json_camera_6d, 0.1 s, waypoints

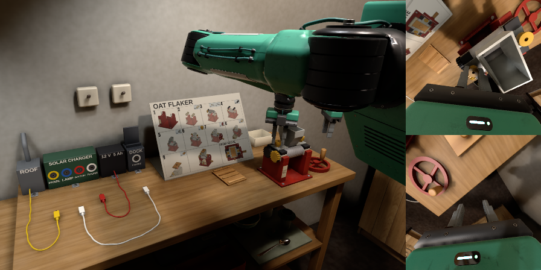R 565 -10 1304, -4 91 41, 2 -41 91, 46. L 282 23 1072, -3 92 40, 95 15 -26, 22. Base. Camera 1447, 3 -92 -40
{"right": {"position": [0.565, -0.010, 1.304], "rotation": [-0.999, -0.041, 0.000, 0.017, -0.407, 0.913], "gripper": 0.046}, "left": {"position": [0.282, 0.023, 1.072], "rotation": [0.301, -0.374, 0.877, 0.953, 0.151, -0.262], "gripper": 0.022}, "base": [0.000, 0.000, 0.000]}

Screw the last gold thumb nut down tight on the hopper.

{"right": {"position": [0.565, -0.010, 1.304], "rotation": [-0.999, -0.038, -0.002, 0.014, -0.411, 0.912], "gripper": 0.046}, "left": {"position": [0.283, 0.022, 1.071], "rotation": [0.574, -0.310, 0.758, 0.818, 0.256, -0.515], "gripper": 0.014}, "base": [0.000, 0.000, 0.000]}
